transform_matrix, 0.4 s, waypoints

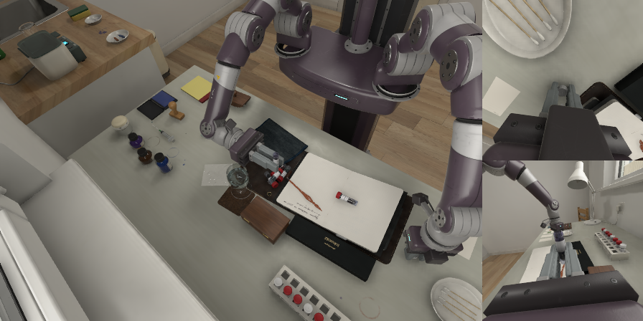R 496 85 168, -7 100 -4, 100 7 2, 15. L 422 461 16, 0 0 -100, 59 -81 0, 19. Camera 803 354 768, -35 -47 -81, -67 73 -14
right matrix: -0.020 0.997 -0.070 0.496 0.035 0.071 0.997 0.085 0.999 0.017 -0.037 0.168; gripper: 0.015
left matrix: 0.808 0.589 -0.004 0.422 0.589 -0.808 0.001 0.461 -0.003 -0.003 -1.000 0.016; gripper: 0.019

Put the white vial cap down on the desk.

right matrix: -0.020 0.997 -0.070 0.495 0.035 0.071 0.997 0.085 0.999 0.017 -0.037 0.168; gripper: 0.000
left matrix: 0.808 0.589 -0.004 0.422 0.589 -0.808 0.001 0.460 -0.002 -0.003 -1.000 0.010; gripper: 0.000
